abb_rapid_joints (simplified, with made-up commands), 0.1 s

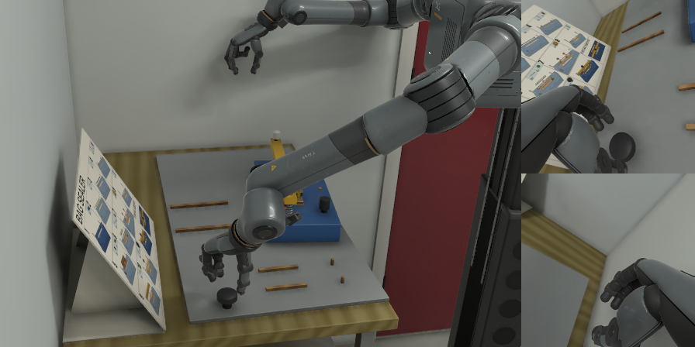R joints 4 70 -7 115 52 -63 31, 560 -401 282, 0 0 -100, 100 -1 0, 34, tips 16 22 124, 26 72 125, 6 72 125, -13 40 67. L joints 58 67 -89 76 128 -25 -53, 595 344 76, -1 1 -100, -71 70 1, 52, tips 16 -12 123, 27 -81 125, 6 -81 124, -13 -40 67. Torso joints 851. Base. Camera 591 1430 840, -4 -90 -44, -100 3 3
T_ROB_R: MoveAbsJ [4.2,70.0,-7.3,114.6,52.4,-63.0,30.8], v10, fine, tool0;
T_ROB_R: g_MoveTo 33.9;
T_ROB_R: Set_thumb [16.4,21.7,123.7];
T_ROB_R: Set_index [25.8,72.0,125.0];
T_ROB_R: Set_middle [5.6,72.2,124.5];
T_ROB_R: Set_ring [-13.1,40.3,66.8];
T_ROB_L: MoveAbsJ [57.8,67.0,-89.5,76.4,128.0,-24.7,-52.7], v10, fine, tool0;
T_ROB_L: g_MoveTo 52.3;
T_ROB_L: Set_thumb [16.2,-12.1,123.3];
T_ROB_L: Set_index [26.6,-80.8,124.7];
T_ROB_L: Set_middle [5.6,-81.1,124.4];
T_ROB_L: Set_ring [-13.1,-40.4,66.9];
Set_torso [851.2];
Set_base [0.0,0.0,0.0];

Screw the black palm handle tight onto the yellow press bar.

T_ROB_R: MoveAbsJ [4.3,70.0,-7.4,114.6,52.4,-63.0,30.8], v10, fine, tool0;
T_ROB_R: g_MoveTo 34.2;
T_ROB_R: Set_thumb [16.4,21.9,123.7];
T_ROB_R: Set_index [25.4,72.8,125.0];
T_ROB_R: Set_middle [5.6,72.7,124.5];
T_ROB_R: Set_ring [-13.1,40.3,66.9];
T_ROB_L: MoveAbsJ [56.7,65.7,-88.6,74.8,128.0,-24.8,-53.5], v80, fine, tool0;
T_ROB_L: Set_thumb [16.4,-12.1,123.3];
T_ROB_L: Set_index [26.2,-81.0,124.7];
T_ROB_L: Set_ring [-13.3,-40.0,66.6];
